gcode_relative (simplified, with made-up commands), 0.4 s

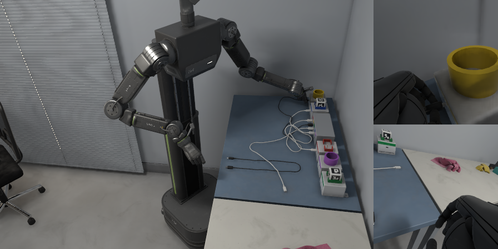R 313 -197 106, 6 34 -94, 98 -17 0, 10, tips 14 23 91, 14 56 92, 5 37 62, -8 34 55, -18 33 50. L 294 670 31, 34 30 -89, 65 -76 0, 0, tips 11 -32 89, 15 -50 93, 6 -38 52, -8 -36 47, -18 -35 43. Base. Camera 1238 -908 1152, -67 47 -58, 62 78 -9

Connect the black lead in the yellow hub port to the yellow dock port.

T2 G91 G1 X1.9 Y1.5 Z0.0
T2 M100 (index) 0.0 -0.2 1.6
